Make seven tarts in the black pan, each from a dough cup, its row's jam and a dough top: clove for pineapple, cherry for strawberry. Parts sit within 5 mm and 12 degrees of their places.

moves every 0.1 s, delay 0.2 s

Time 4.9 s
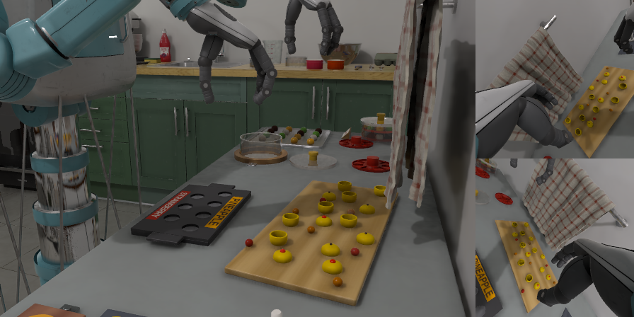C516 R499517421500600499600500505059t515510624i521583626m504584625e411504408 L535501474500600501424499565059t516490624i521416626m504416625e495463560

R539501523500486500500t500502500i500499500m500499500e534471490 L538517478500512499500t500498500i500501500m500501500
R532503518501487499500m500499500e527474492 L530530482500512499500
R523505513501490499500t500501500m500500501e518483497 L519534488499512499500t500499500
R515506508501493499500t500502500i500498500m500499500 L510533494499512499500t500498500i500502500m500501500
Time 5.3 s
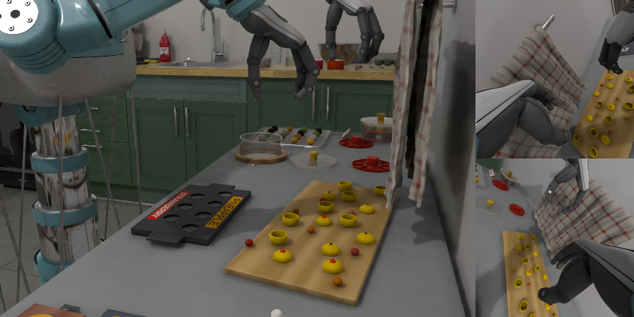C516 R514517430499600499597501523054t515512624i521581626m504581625e427493405 L551504465499600500434499576054t516488624i521419626m504419625e497460545

R507505504501496499500t500501500i500499500 L504526498500510499500t500499500i500501500
R503503502 L501519499500507499500
R500502500i500501500 L500510500i500499500
R500501500500500500500 L500505500500501500500
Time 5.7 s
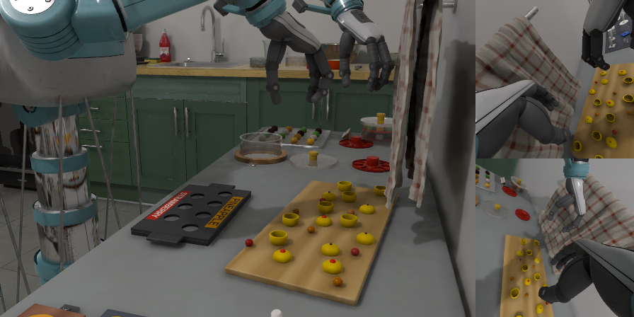C516 R522519435500600500594500534050t515514624i521579626m504580625e433488405 L556518462500600500449500586050t516486624i521421626m504420625e495464535

hold
R500500500
hold
hold
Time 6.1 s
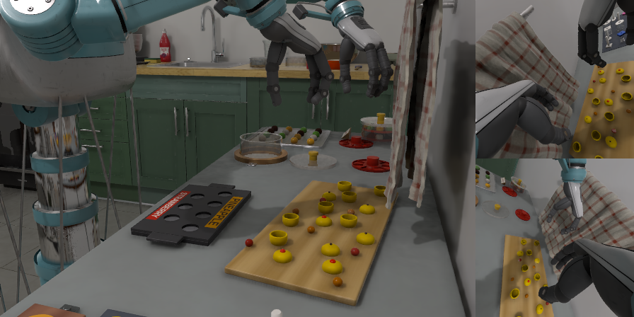C516 R522520435500600500594500534051t515514624i521580626m504580625e433488405 L556520462500600500450500587051t516486624i521420626m504420625e495465533

R500502500 L500502500
R500506500e500506501 L500507500e499509499
R500512500e501514501 L500513500e499519499
R500519500e501521500 L500519500e500527500
R500523500e501524500 L501523499e500529500
R500526500e501525500 L500527499500500501500e500530499
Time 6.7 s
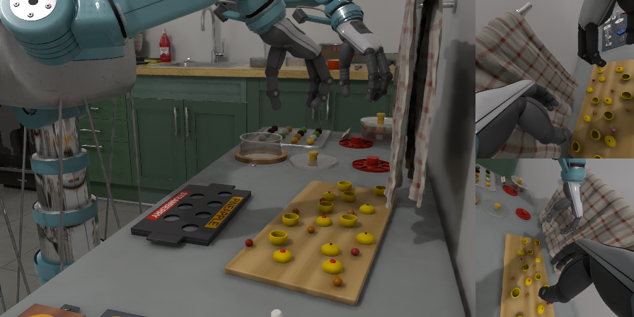C516 R522523435500600500594500534051t515514624i521580626m504580625e433491405 L556523462500600500450500587051t516486624i521420626m504420625e494468533

R500524500e502524499 L500524500e501529501
R500522500e502524498 L500521500e502528503
R500520500500500501500e502524498 L500520500e503528503
R500523500e502525499 L500523500e502529503
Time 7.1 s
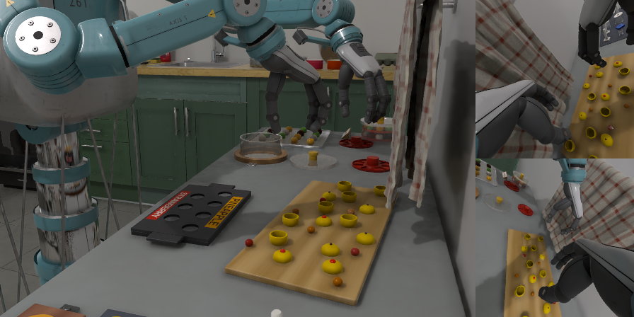C516 R522533435500600500594500534051t515514624i521580626m504580625e433501405 L556533462499600500450500587051t516486624i521420626m504420625e495481533

R501522500e502525499 L500522500e503528503
R500522500e501525498 L500521500e503528503
R500521500e501525497 L500521500e503528503
R500521500e501525497 L500522500e503528503
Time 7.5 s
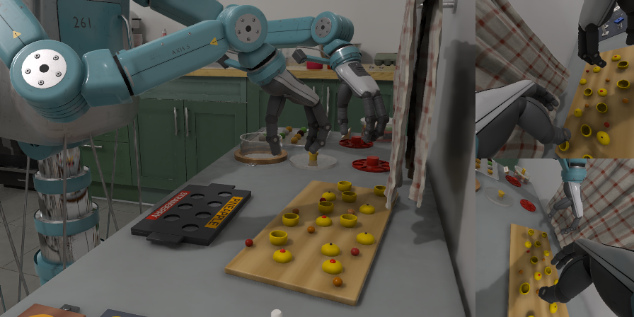C516 R522542435499600500594501534051t515514624i521580626m504580625e434512405 L556542462499600500450500587051t516486624i521420626m504420625e496493534

R500521500e502525498 L500521500e503528502
R500520500e502525497 L500520500e503528502
R500522500e501526497 L500522500e503529502
R500521500e502526497 L500521500e503528503
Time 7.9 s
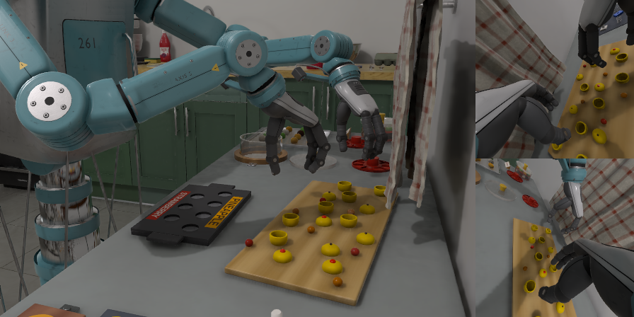C516 R522551435499600500594501534051t515514624i521580626m504580625e434522404 L556551462499600500450500587051t516486624i521420626m504420625e497505535

R500520500e502526497 L500520500e503528503
R500518500e502525497 L500518500e503528502
R500515500500500499500e503524496 L500515500e503528502
R500509500e503518497 L500509500e503521501
